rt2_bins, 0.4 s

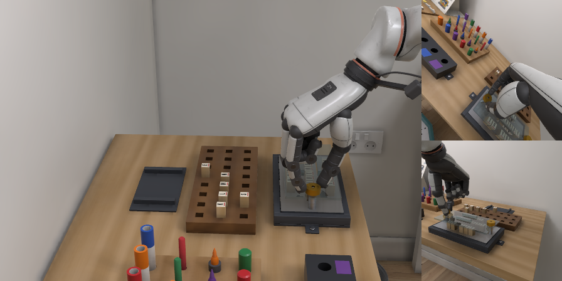R 343 -295 79, 1 -1 -100, 99 -10 2, 8, tips 16 46 176, 23 88 179, 9 63 102, -14 58 92, -30 57 82. Base. Camera 781 586 642, -25 -86 -44, -96 28 -2

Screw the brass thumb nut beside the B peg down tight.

0 128 128 128 128 128 128 225 127 118 130 127 138 130 128 128 128 128 128 128 128 128 128 128 128 128
